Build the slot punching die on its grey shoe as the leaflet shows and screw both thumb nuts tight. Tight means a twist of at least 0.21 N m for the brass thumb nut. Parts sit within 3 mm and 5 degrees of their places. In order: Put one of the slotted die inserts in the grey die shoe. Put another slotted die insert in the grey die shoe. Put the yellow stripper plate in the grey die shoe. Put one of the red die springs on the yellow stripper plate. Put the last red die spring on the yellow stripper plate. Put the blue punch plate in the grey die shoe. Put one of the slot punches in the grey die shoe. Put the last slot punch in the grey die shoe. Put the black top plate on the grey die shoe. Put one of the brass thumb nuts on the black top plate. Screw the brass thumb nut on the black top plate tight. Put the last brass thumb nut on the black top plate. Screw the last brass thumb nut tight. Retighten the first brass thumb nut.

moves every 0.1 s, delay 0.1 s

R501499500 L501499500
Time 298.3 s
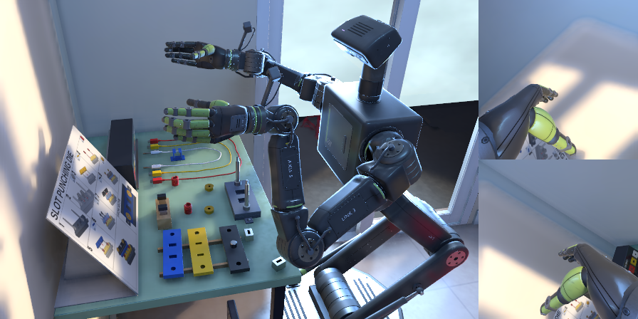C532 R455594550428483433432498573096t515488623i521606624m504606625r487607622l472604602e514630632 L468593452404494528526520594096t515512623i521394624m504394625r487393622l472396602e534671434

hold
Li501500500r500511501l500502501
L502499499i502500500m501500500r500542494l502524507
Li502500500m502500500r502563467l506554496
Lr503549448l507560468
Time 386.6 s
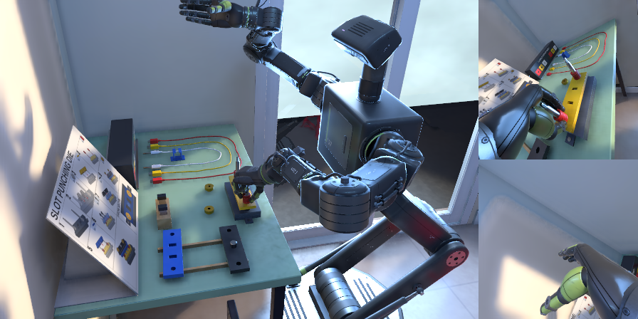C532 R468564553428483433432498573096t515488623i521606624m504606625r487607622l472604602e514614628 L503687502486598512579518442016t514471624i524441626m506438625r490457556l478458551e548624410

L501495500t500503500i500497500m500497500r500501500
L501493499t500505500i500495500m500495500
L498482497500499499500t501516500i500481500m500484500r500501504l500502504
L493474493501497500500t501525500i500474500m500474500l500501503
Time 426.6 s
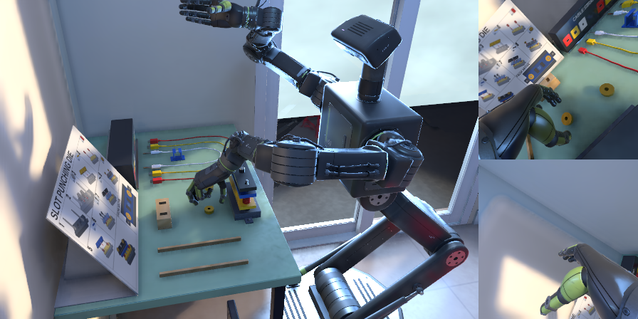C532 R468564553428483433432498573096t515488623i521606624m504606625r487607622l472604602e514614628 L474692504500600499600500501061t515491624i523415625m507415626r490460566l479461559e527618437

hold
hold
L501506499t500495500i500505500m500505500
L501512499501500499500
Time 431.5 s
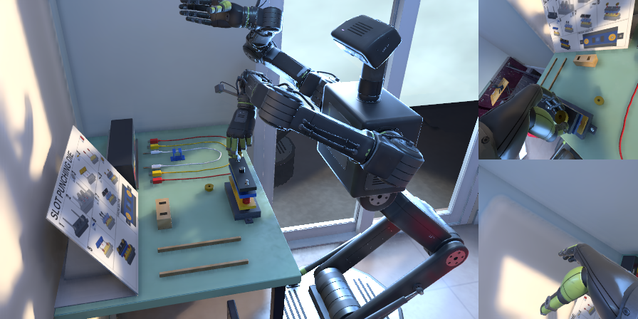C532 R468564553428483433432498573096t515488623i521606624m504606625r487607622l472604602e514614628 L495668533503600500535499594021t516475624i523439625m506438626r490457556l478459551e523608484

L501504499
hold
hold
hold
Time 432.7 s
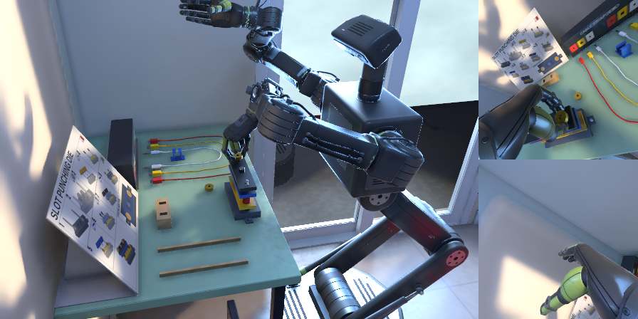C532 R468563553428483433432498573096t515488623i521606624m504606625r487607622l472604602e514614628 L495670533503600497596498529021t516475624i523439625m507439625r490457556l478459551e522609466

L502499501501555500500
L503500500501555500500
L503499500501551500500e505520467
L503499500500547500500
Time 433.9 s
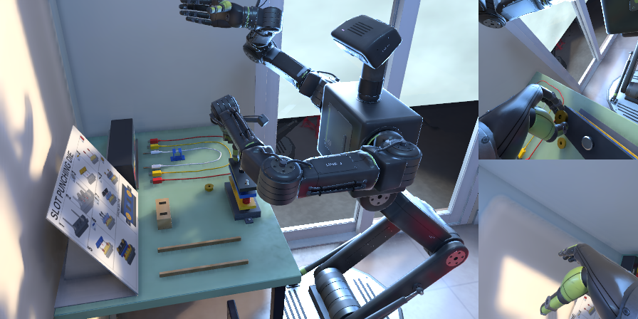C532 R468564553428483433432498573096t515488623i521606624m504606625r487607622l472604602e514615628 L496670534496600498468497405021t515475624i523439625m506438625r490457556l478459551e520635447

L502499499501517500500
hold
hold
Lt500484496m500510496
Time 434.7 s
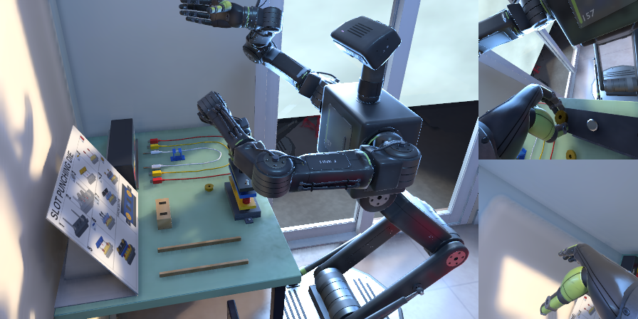C532 R468564553428483433432498573096t515488623i521606624m504606625r487607622l472604602e514615627 L497670534497600499436497423023t516476624i524438625m507438625r490457556l478459551e518637456

L501499499500501501500t500512500i500485501m500484500r500501502l500501502
L501499499500507500500t500512500i500484501m500484500r500502506l500502505
L501499499501512499500t500506500r500501504l500501504
L498500498504509496500r500503504
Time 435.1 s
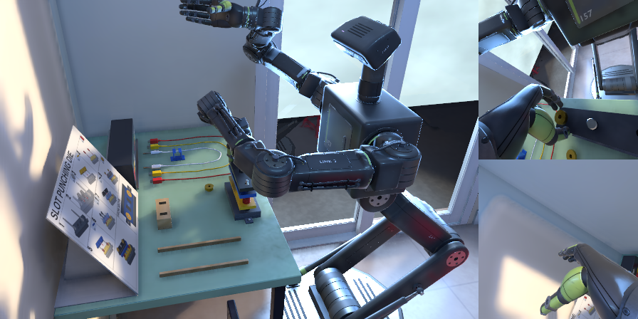C532 R468564553428483433432498573096t515488623i521606624m504606625r487607622l472604602e514615627 L497670533496600499433497426047t515486624i524425626m507423626r490458559l478460553e518637457

L495501495507504492500r500502504l500500502
L495502493508501489500e500513501
L495503493508500489500e500511501
L494502494508500490500r500499501l501500502
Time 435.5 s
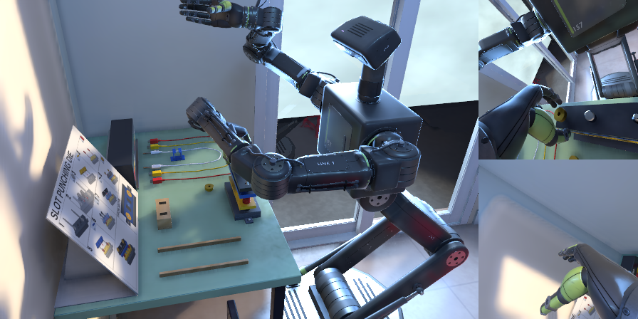C532 R468564553428483433432498573096t515488623i521606624m504606625r487607622l472604602e514614627 L495671532507599508427511432053t515487624i523420626m507419625r490461564l478460557e517641458

L495502495508500490500r500499501
L498501497505500494500r500499501
Lr500500501l500500501
L501499499500500500500l500501501
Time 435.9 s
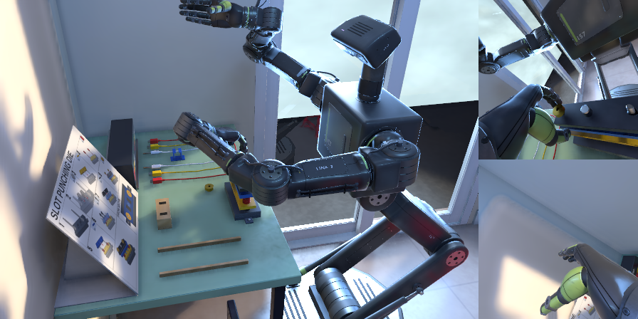C532 R467564553428483433432498573096t515488623i521606624m504606625r487607622l472604602e514614628 L493672531520596519430528434053t515487624i524420626m507419625r490460565l479460559e518646459

hold
hold
L504499489500501500500
L506499479
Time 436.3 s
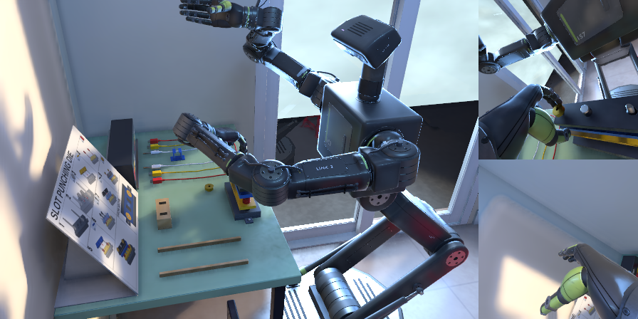C532 R468564553428483433432498573096t515488623i521606624m504606625r487607622l472604602e514614628 L493672531520596519430528435053t515487624i524420626m507419625r490460566l478461560e518646459

L504499477
L499499480m500506499
L491499488m500508499
L485500495m499508499
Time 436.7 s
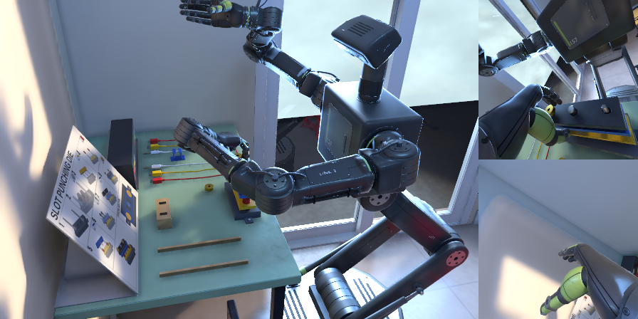C532 R468563553428483433432498573096t515488623i521606624m504606625r487607622l472604602e514614628 L494672522521596519429528435054t515487624i524420626m507417626r490460566l478461560e519647453

L483500505m499506499e495491520
L482500513e495486526
L484500519e494484532
L489500521m498497501e496486531
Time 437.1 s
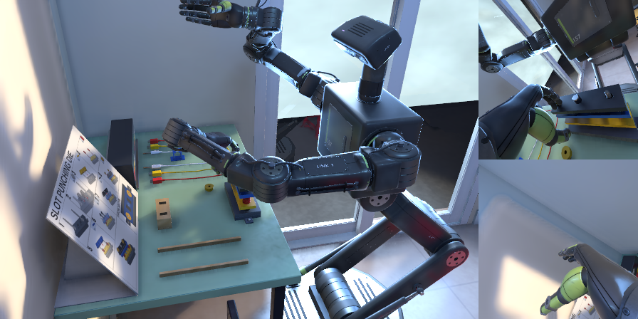C532 R468564553428483433432498573096t515488623i521606624m504606625r487607622l472604602e514615628 L487672524521596519429529435049t515487624i524421626m507425624r490460566l478461560e517643460

L496499521i499497500m499496501e497490525
L503499518i500495500m500496501e499496514
L511499511i500492500e500500497
L517499504i500491500m501499500e501501484
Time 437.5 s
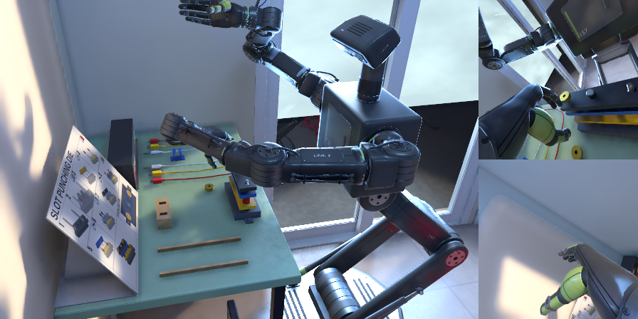C532 R467564553428483433432498573096t515488623i521606624m504606625r487607622l472604602e514614628 L484672532521596519429528435049t515487624i523425625m506420625r490460566l478461560e516639470

L520499494i501490500e502503475
L522499486i502491500
L520498480i504497500
L514499478i503503500
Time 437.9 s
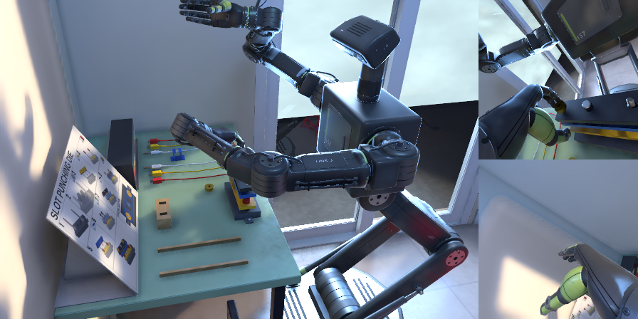C532 R468564553428483433432498573096t515488623i521606624m504606625r487607622l472604602e514614627 L492672530520596519429527435056t515487624i523413625m506418626r490460566l478461560e517640460

L507500478i501504500
L499499481i499505500m501507499
L491499488m500508498
L486499496m500507499
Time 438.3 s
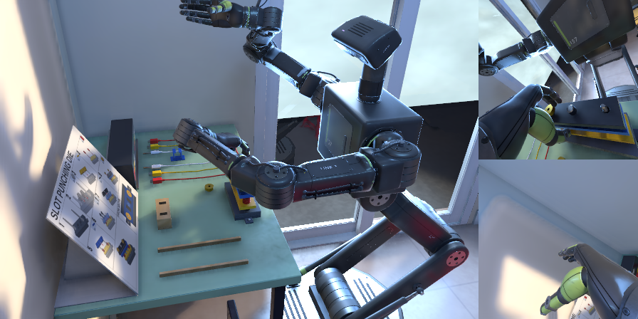C532 R468563553428483433432498573096t515488623i521606624m504606625r487607622l472604602e514614627 L494672522520596519429528435054t515487624i524418625m507418626r490460566l478461560e519642451

L484499506i500501500m499505499
L482499513
L485500518
L489500521m498497501
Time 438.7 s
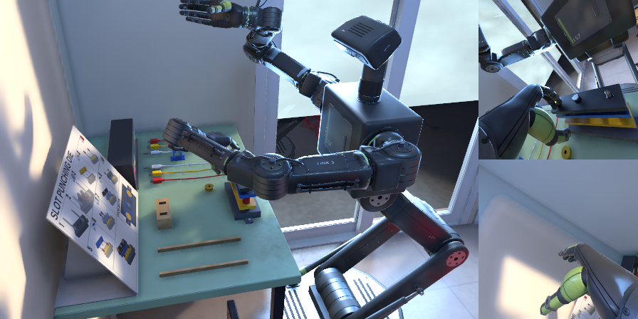C532 R468564553428483433432498573096t515488623i521606624m504606625r487607622l472604602e514615628 L487672524521596519429528435050t515487624i525421625m507424624r490460566l478461560e517641459

L496501521m500496501
L503501518i499495501e499497514
L511500511i500492501e499499498
L517499504i500491501m500499500e501500484
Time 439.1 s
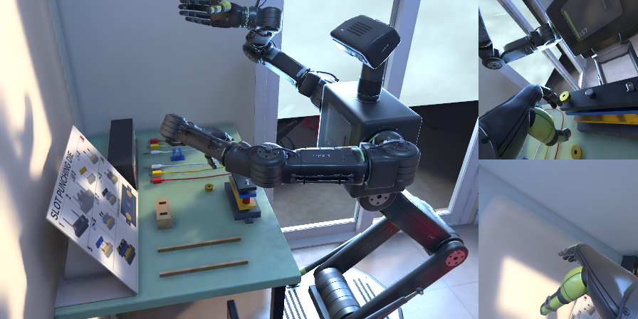C532 R467564553428483433432498573096t515488623i521606624m504606625r487607622l472604602e514614628 L484672532521596519429528435050t515487624i523424625m506420625r490460566l478461560e516640470

L521499494500500500500i501491500e502505475
L521499488e503508473
L514499488e503508482
L506499494i502503500
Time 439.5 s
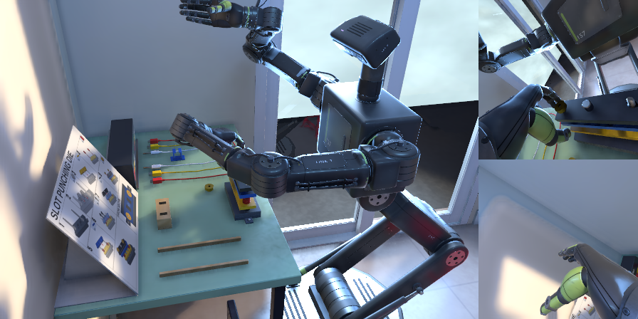C532 R468564553428483433432498573096t515488623i521606624m504606625r487607622l472604602e514614627 L492673531520596519429528435056t515487624i523413625m506419625r490460566l478461560e517641461

Li502504500
Li501505501
L502499497i500505500m501504499
L506499489i500506500
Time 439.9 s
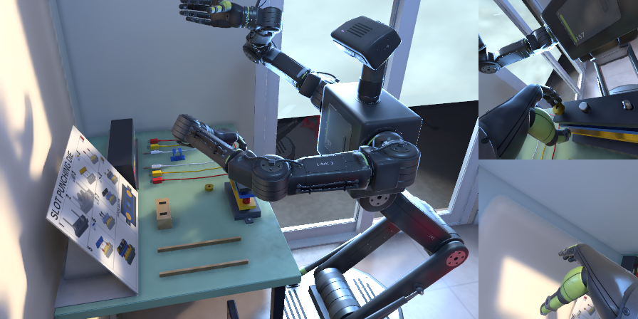C532 R468564553428483433432498573096t515488623i521606624m504606625r487607622l472604602e514615627 L492673530521596519429528435056t515487624i525415626m506417626r490460566l478461560e517642459

L510499481i499506500m501505500
L506499478
L499499481i499500500m501510499
L492500488m500510498
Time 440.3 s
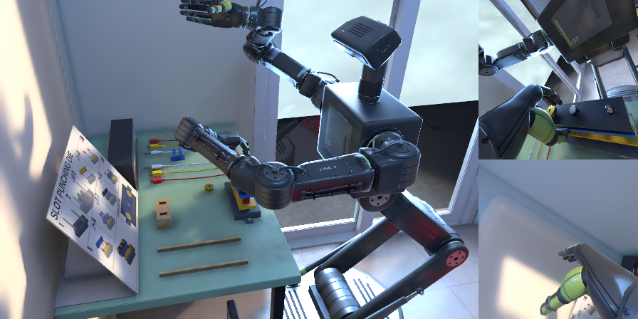C532 R468563553428483433432498573096t515488623i521606624m504606625r487607622l472604602e514615627 L495673524521596519429528435054t515487624i524421626m507415626r490460566l478461560e519643453

L486500496m500509498
L484499505i500499500
L483499512m499501500e495491528
L485500518e495489533
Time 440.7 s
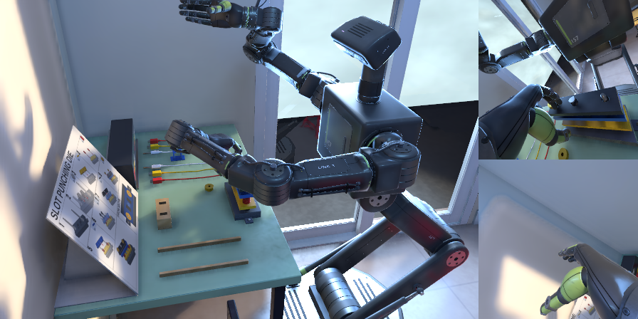C532 R468564553428483433432498573096t515488623i521606624m504606625r487607622l472604602e514615628 L488673523521596519429529435049t515487624i524420626m508426624r490460566l478461560e518643456

L490500520m499496501e496490532
L496501521m499496501e497495525
L503500518i499494500m500496501e500499512
L511499511i500491500e500501497
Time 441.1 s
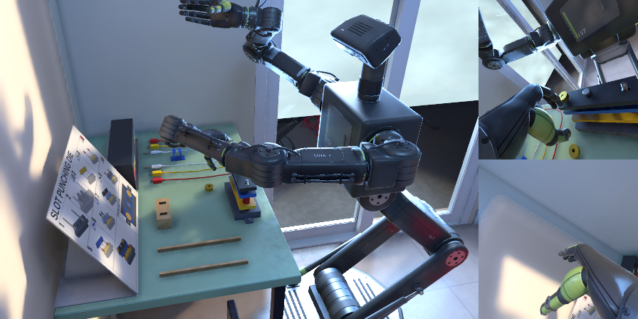C532 R467564553428483433432498573096t515488623i521606624m504606625r487607622l472604602e514614628 L484673530521596519429528435048t515487624i523426625m506422625r490460566l478461560e516639469

L516498505i500491500e500501487
L515497502i501492500m500499500
L511494502
L507489503i502497501
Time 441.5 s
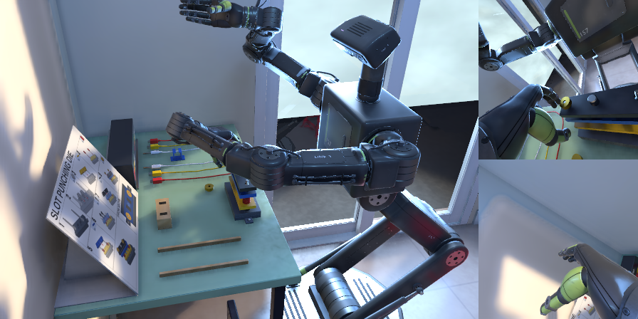C532 R468564553428483433432498573096t515488623i521606624m504606625r487607622l472604602e514614628 L489672534521596519429528435054t515487624i523417625m507420626r490460566l478461560e516639466

L503486503i501501501
L502490502i500504500
hold
hold
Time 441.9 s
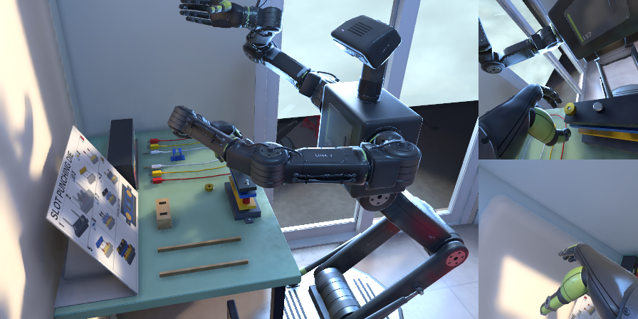C532 R468564553428483433432498573096t515488623i521606624m504606625r487607622l472604602e514614628 L490668535521596519429528435053t515487624i524418626m507420626r490460566l478461560e516637466

hold
L499495499498492499500t500501500i500499500m500499500
L496493499495483499500
L494498498493476499500e503492475
L493505499491471499500e504492473
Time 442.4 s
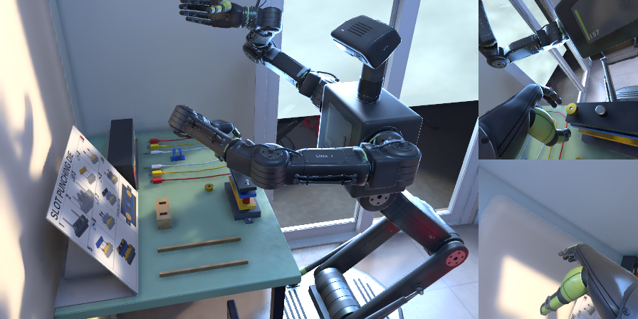C532 R468564553428483433432498573096t515488623i521606624m504606625r487607622l472604602e514614628 L488667535520596518438526426054t515488624i524419625m507419626r490460566l478461560e517636463

L492509499491468499500e507493470
L492511499492468499500e507492473
L492510499493468500500e508488475
L492511499493467501500e507483481
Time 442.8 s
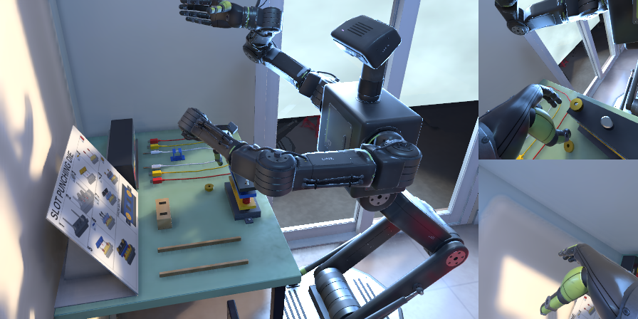C532 R468564553428483433432498573096t515488623i521606624m504606625r487607622l472604602e514614628 L484671534515598513478516404054t515488624i524418625m507419626r490460566l478461560e519633451

L492511499494467501500e508477485
L492510500494467501500
L492510500494467501500
L492512500494467501500
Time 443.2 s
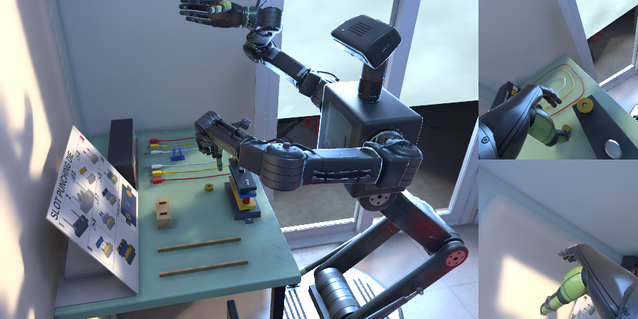C532 R468563553428483433432498573096t515488623i521606624m504606625r487607622l472604602e514614628 L480676534508599508526506404054t515488624i524418625m507419626r490460566l478461560e523623445

L492513500494467501500e510450527
L492513500495467502500e513446542
L493514499496469503500e512457547
L494516499497473502500e507475542
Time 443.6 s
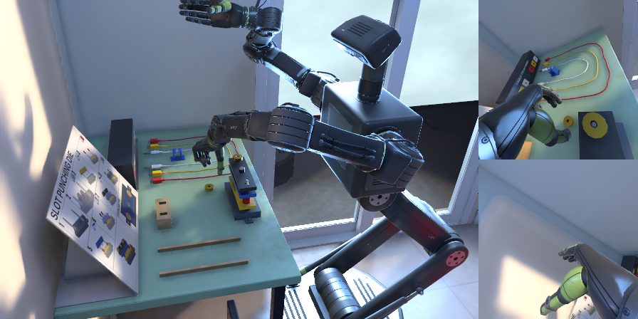C532 R468564553428483433432498573096t515488623i521606624m504606625r487607622l472604602e514614628 L476682534504600503569499427054t515488624i524418625m507419626r490460566l478461560e527603455

L495519499498479502500e501493531
L496520499499486502500e495506518
L499513499499492501500e494510506
L500505499e495508499
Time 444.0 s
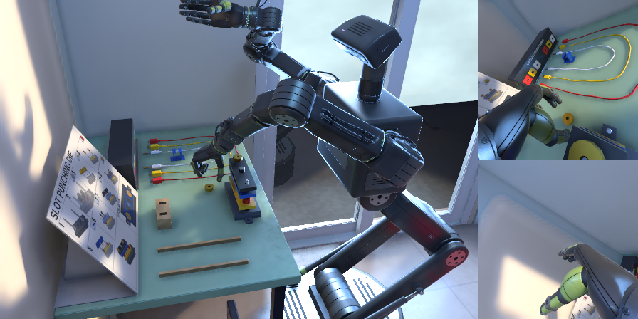C532 R468564553428483433432498573096t515488623i521606624m504606625r487607622l472604602e514614628 L473690533500600500588500452054t515488624i524418625m507419626r490460566l478461560e527598468

L501501500e496508496
L501499500e497506496
Le498504497
hold
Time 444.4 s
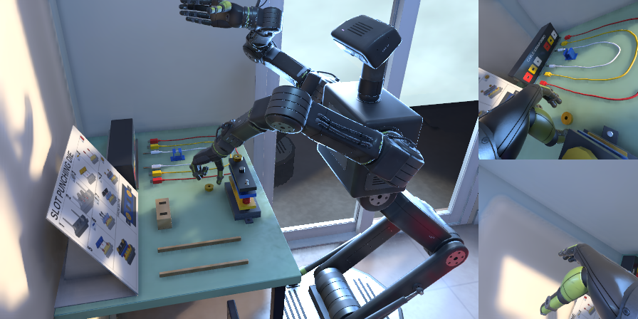C532 R468564553428483433432498573096t515488623i521606624m504606625r487607622l472604602e514614628 L472692533500600499589500454054t515488624i524418625m507419626r490460566l478461560e526601467

hold
L501506499501499501500t500495500i500505500m500505500e496509496
L501513499e492518492
L501515499t500495500i500505500m500505500e491520493
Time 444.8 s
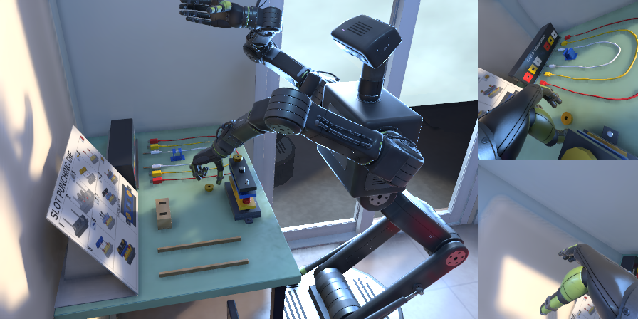C532 R468564553428483433432498573096t515488623i521606624m504606625r487607622l472604602e514614628 L472693533499600500589500455052t515487624i524419625m507420626r490460566l478461560e525603466

L500511500t500496500i500505500m500506500e493517495
L501508500t500496500i500505500m500506500e495514496
L501505499t500496500i500505500m500506500e496512496
Lt499496500i500505500m500506500e497509495
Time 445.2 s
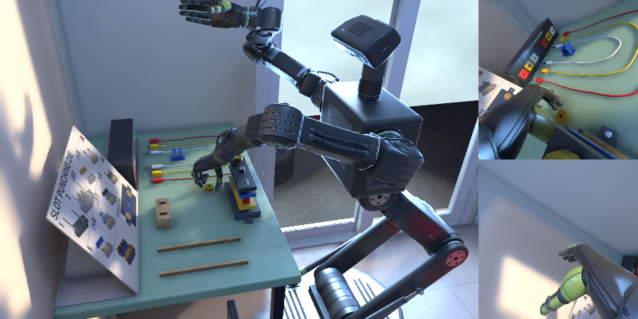C532 R467564553428483433432498573096t515488623i521606624m504606625r487607622l472604602e514614628 L472699533499600500589501455039t516481624i523427625m507428626r490460566l478461560e522610463

L501500499t499496500i500505500m500506500
Lt500496500i500505500m500506500e498508496
Lt500495500i500505500m500506500
Lt500495500i500505500m500506500e498507497
